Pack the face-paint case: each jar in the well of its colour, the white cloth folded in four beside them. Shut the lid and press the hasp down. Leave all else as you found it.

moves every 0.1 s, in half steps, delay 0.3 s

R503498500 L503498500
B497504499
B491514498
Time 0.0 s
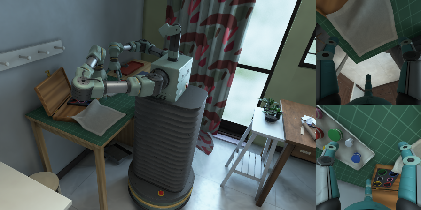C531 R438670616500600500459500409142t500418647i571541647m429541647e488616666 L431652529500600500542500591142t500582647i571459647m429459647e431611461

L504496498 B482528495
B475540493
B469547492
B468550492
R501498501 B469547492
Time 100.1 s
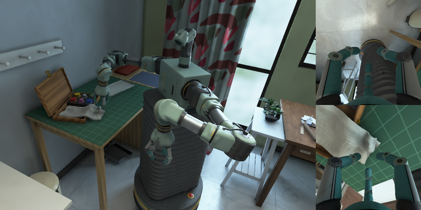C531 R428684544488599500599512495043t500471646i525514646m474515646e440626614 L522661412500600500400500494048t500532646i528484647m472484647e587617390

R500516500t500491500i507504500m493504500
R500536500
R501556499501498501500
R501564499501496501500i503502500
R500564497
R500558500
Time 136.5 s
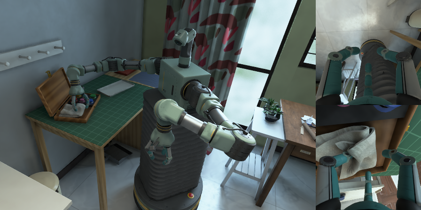C531 R391693546518593468578467447073t500456647i539523647m461522646e439636606 L522661412500600500400500494048t500532646i528484647m472484647e587617390

R518466498
R508446500
R503432503500506500500
R500436511499518501500t500499501
R498446517499530501500
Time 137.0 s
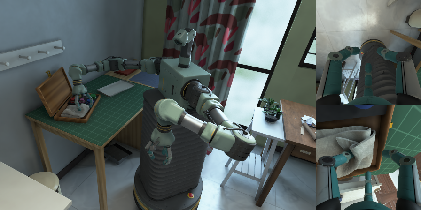C531 R398691545521592468576464447073t500456646i539523647m461522646e440636609 L522661413500600500400500494048t500532646i528484647m472484647e587617390

R498464523496540502500
R497478524494546500500
R497488524494548500500
R497492524493550499500
R497494524490550499500e526524543
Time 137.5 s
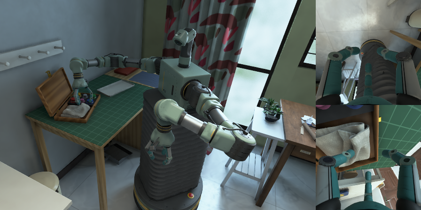C531 R397680546516592465570464438074t500455647i539523647m461522646e441632614 L522661412500600500400500494048t500532646i528484647m472484647e587617390

R495496526490550499500e529528543
R497496527489548498500e529522543
R495496526487548496500e529520540
R497496527484548496500
R497496524484548496500
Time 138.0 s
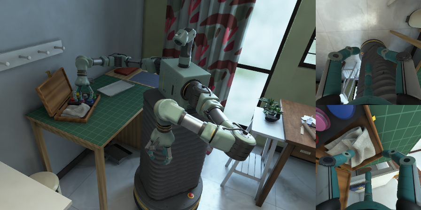C531 R396679551504590457546460420074t500455647i539523647m461522646e446635623 L522661412500600500400500494048t500532646i528484647m472484647e587617390

R497498524483546495500
R497498524483546495500
R497498524481544494500
R497496524481544494500
R497496521481538494500
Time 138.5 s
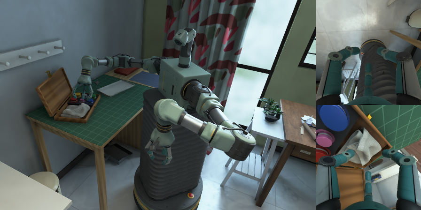C531 R395679555491586450518452414074t500455647i539523647m461522646e452638632 L522661413500600500400500494048t500532646i528484647m472484647e587617390

R499496518484534494500
R499498513488522495500
hold
hold
hold
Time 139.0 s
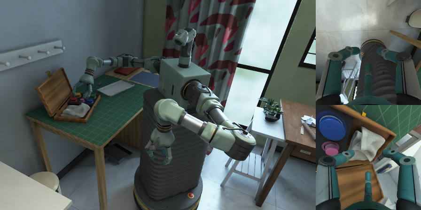C531 R393678559479580444492442419074t500455647i539523647m461522646e458640638 L522661413500600500400500494048t500532646i528484647m472484647e587617390

hold
R508510494
R512522487
R516534482
R518538478
R513534477
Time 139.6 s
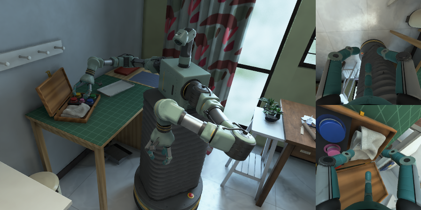C531 R393679560477579443487439421074t500455647i539523647m461522646e459640640 L522661413500600500400500494048t500532646i528484647m472484647e587617390

R510530477
R506522476
R505518477
R502510477
R502506477
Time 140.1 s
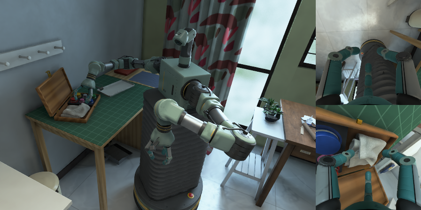C531 R396686556478579443487440421074t500455647i539523647m461522646e459643639 L522661413500600500400500494048t500532646i528484647m472484647e587617390

R499500477
R498498479
R496496480
R495494479
R494492480
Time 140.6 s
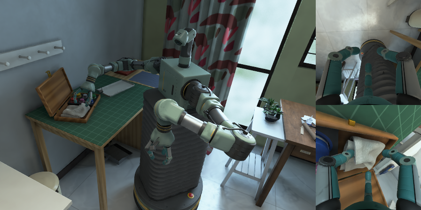C531 R396688551478579443487440421074t500455647i539523647m461522646e458646636 L522661413500600500400500494048t500532646i528484647m472484647e587617390

R492492482
R494492486
hold
hold
hold
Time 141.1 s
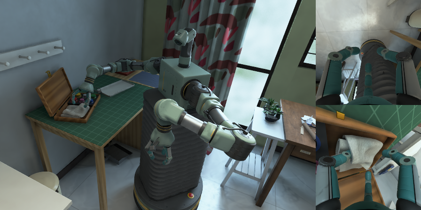C531 R394688547478579443487440421074t500455647i539523647m461522646e455647632 L522661413500600500400500494048t500532646i528484647m472484647e587617390

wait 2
R500496494
R495494487
R491492481
R488490478
R484490479
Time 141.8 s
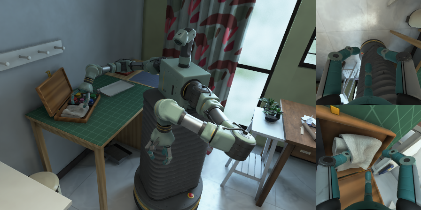C531 R394687546478579443487440421074t500455647i539523647m461522646e455647631 L522661413500600500400500494048t500532646i528484647m472484647e587617390

R478486482
R475486488
R473486491
R472486496
R470486497
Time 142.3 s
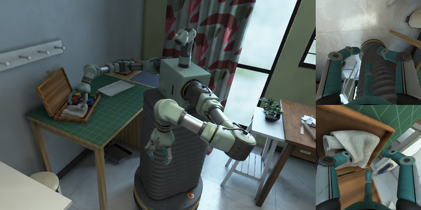C531 R391686542478579443487440421074t500455647i539523647m461522646e452647627 L522661412500600500400500494048t500532646i528484647m472484647e587617390

R469488498
R469490501
R468494503
R470494503
R479496502
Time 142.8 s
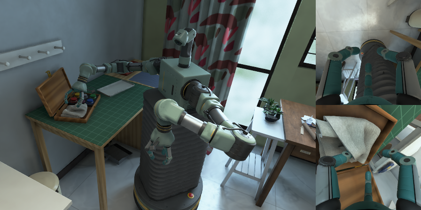C531 R385684541478579443487440421074t500455647i539523647m461522646e449646623 L522661413500600500400500494048t500532646i528484647m472484647e587617390

hold
R496498502
hold
hold
hold
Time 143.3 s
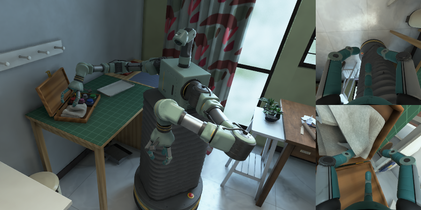C531 R380683541478579443487440421074t500455647i539523647m461522646e447646620 L522661413500600500400500494048t500532646i528484647m472484647e587617390

R500490508
R499486516
R500484524
R498486528
R496488531
R496490531
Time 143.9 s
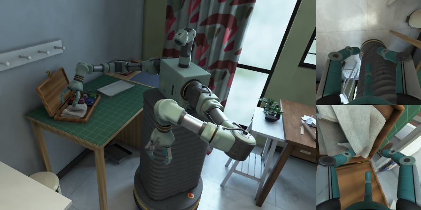C531 R379683542478579443487440421074t500455647i539523647m461522646e447645620 L522661412500600500400500494048t500532646i528484647m472484647e587617390

hold
hold
hold
hold
hold
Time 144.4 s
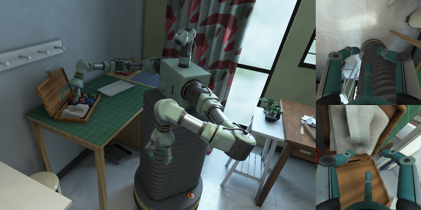C531 R378681547477579443487440421074t500455647i539523647m461522646e448644623 L522661413500600500400500494048t500532646i528484647m472484647e587617390

R516498518
R530502533
R544506543
R551512542
R554518530
R552522515
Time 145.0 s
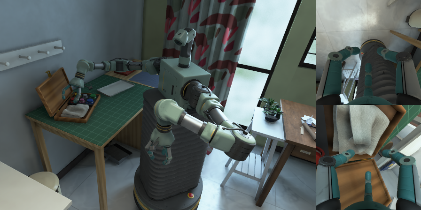C531 R379681548478579443487440421074t500455647i539523647m461522646e449644625 L522661412500600500400500494048t500532646i528484647m472484647e587617390

R540526498
R529526486
R518524478497500500500
R510518474492500500500
R504510472486498501500
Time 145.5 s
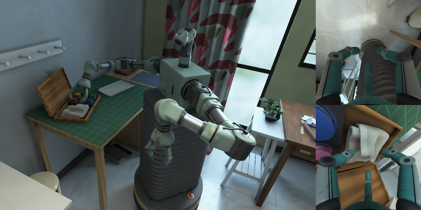C531 R389685554477579443487440421074t500455647i539523647m461522646e456644634 L522661413500600500400500494048t500532646i528484647m472484647e587617390

R502504472483498501500
R500500470483498501500
R500498470483498501500
R500496470
R496496472490498499500
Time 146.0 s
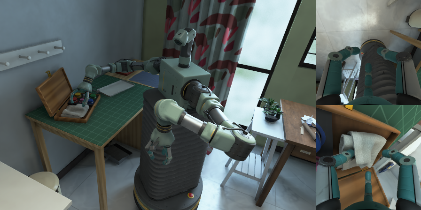C531 R391688550477576439488435425074t500455647i539523647m461522646e456648633 L522661413500600500400500494048t500532646i528484647m472484647e587617390

R491498478494500500500
R484498485494500500500
R477498495
R475496504
R473496508
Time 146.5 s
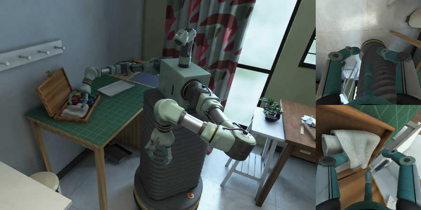C531 R390688544478570432488429430074t500455647i539523647m461522646e456651630 L522661413500600500400500494048t500532646i528484647m472484647e587617390

R474496514
R475498515
R475498515
hold
R490496507
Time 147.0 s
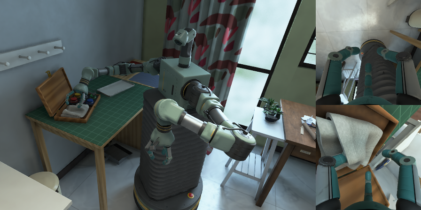C531 R385688544478569431489428431074t500455647i539523647m461522646e454652627 L522661413500600500400500494048t500532646i528484647m472484647e587617390

hold
hold
hold
hold
R493498505504500501500
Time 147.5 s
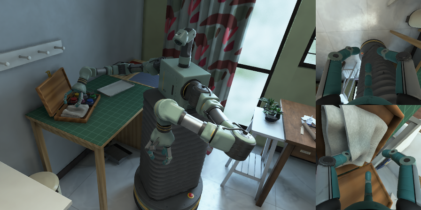C531 R382688546478569431488428431074t500455647i539523647m461522646e453651626 L522661413500600500400500494048t500532646i528484647m472484647e587617390

R483498509508500500500
R478496512511502500500
R474496514513502501500
R474496517514502499500
R477496519516502501500
R480496522517502499500
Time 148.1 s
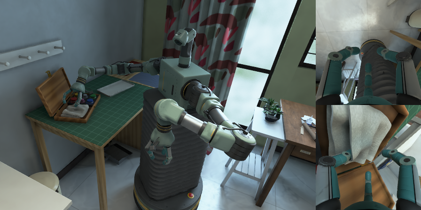C531 R379688547478572434488431429074t500455647i539523647m461522646e451650625 L522661413500600500400500494048t500532646i528484647m472484647e587617390

R484496523517502499500
R487494526517502496500
R493492529515500495500
R498482528515502498500
R507474528514502499500
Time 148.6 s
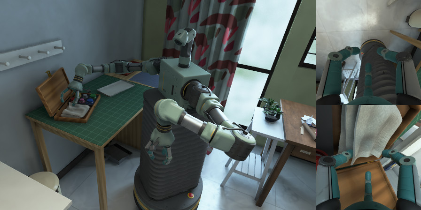C531 R375688551477578441487438423074t500455647i539523647m461522646e448647622 L522661413500600500400500494048t500532646i528484647m472484647e587617390

R512464525513502504500
R515462519512502505500
R512470514
hold
R504490504
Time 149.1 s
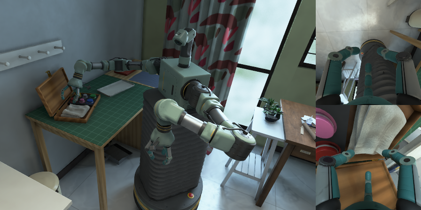C531 R375685556478584450486447417074t500455647i539523647m461522646e447642623 L522661413500600500400500494048t500532646i528484647m472484647e587617390

hold
hold
hold
hold
hold
R501494501 L501494501
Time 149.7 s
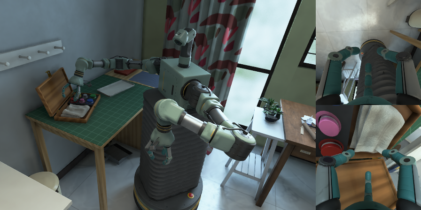C531 R376682558476585453486449415074t500455647i539523647m461522646e448640625 L522661413500600500400500494048t500532646i528484647m472484647e587617390

R501484501e496484496 L501484501e496486499
R501470501e496468496 L501470501e496470499
R503452500e497452497 L501452501e496454499
R503436500e496442496 L503436500e494446500
R503434500e497444494 L503434500e493446499
R503436500e497444494 L503436500e496444499
R503438500e497442494 L501438501e496442499
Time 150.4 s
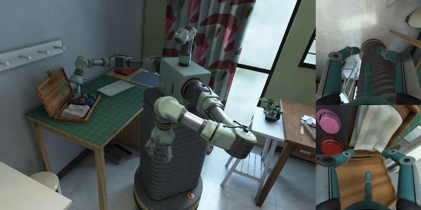C531 R376680558476585453486449415074t500455647i539523647m461522646e448636625 L522659413500600500400500494048t500532646i528484647m472484647e587614390

R503438500e497442494 L501440501e496440499
R501438501e497442494 L501440501e496440499
R501438501e497442494 L501440501e496440499
R501438501e497442494 L501440501e496440499
R503438500e497442494 L501438501e496440499
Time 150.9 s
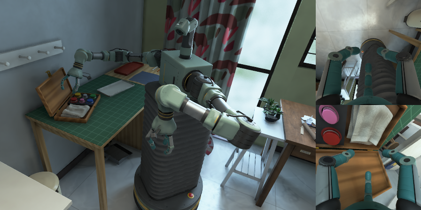C531 R376666558476585453486449415074t500455647i539523647m461522646e448625625 L522645413500600500400500494048t500532646i528484647m472484647e587603390

R503438500e497440494 L501438501e496440499
R503444500e497442494 L503444500e497440500
R501456501e497450494 L503456500e499448499
R501472501
hold
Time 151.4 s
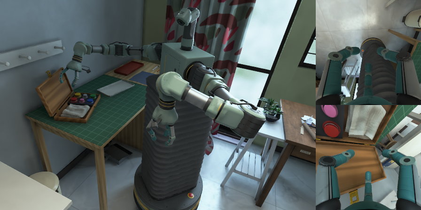C531 R376655558476585453486449415074t500455647i539523647m461522646e448614625 L522634413500600500400500494048t500532646i528484647m472484647e587591390

L501494501
hold
hold
hold
hold
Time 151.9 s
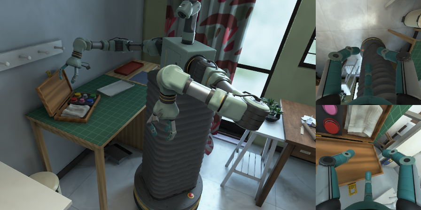C531 R376650558476585453486449415074t500455647i539523647m461522646e448607625 L522629412500600500400500494048t500532646i528484647m472484647e587585390

R499494501505496507500t500504500i497498500m503499500
R494492503512492514500t500507499i491495499m509495499
R490492505518490522500t500503500i498499500m502499500
R487490505521488525500t500509498i489494498m511494498
R486490506524486527500t500498500i503501500m497502500
R485490505528484529500t500498500
R483490506531482528500m494503501
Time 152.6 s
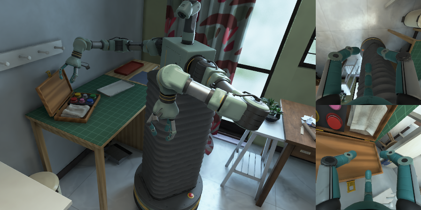C531 R374649558472586457493453412063t500459647i534520646m466520646e448607625 L522629412500600500400500494048t500532646i528484647m472484647e587585390

R482488505532482530500
R482490505532482530500
R482490505532482530500
R482490505534482528500
R482490508535482527500
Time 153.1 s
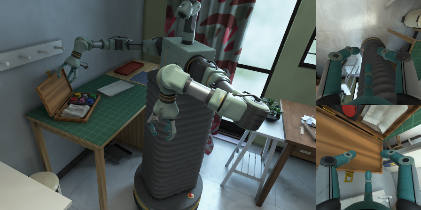C531 R370648559460586470510471405067t500458646i536520646m464521646e447604624 L522629412500600500400500494048t500532646i528484647m472484647e587585390

R482488508535484527500
R482490508536484525500
R482490505536484525500
R482490505536484525500
R485492505535486524500
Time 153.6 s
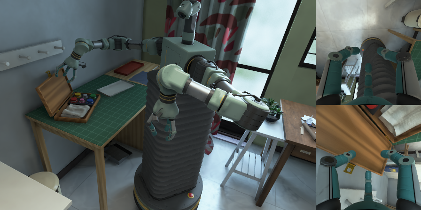C531 R366646561447583484524497403068t500458646i536520646m464521646e446602623 L522629412500600500400500494048t500532646i528484647m472484647e587585390

R486492506533488520500
R487492505529488516500
R487494505525490515500
R492494503517494511500
hold
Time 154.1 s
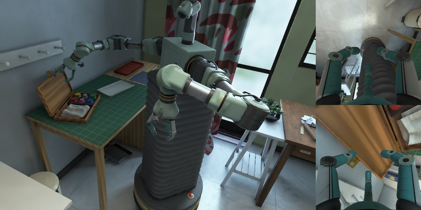C531 R362645562436577497532524408068t500458646i536520646m464521646e444601620 L522629412500600500400500494048t500532646i528484647m472484647e587585390

hold
hold
hold
R479502502
R452508502
